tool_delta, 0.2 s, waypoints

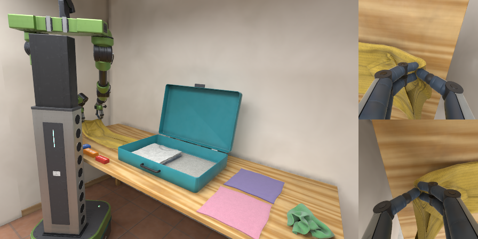R -785 506 2025, 6 100 -5, 82 -8 -57, 0, tips 0 -6 141, 12 7 144, -12 8 144. L -897 507 1850, 7 100 -5, -82 8 57, 0, tips 0 5 140, 12 -8 144, -12 -8 144. Base. Camera 636, 1 23 97, 100 -6 0

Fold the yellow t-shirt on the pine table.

R500502494502502500500t500520488i500482490m500481491 L500498494498498500500t500481488i500518491m500518491 B500500500
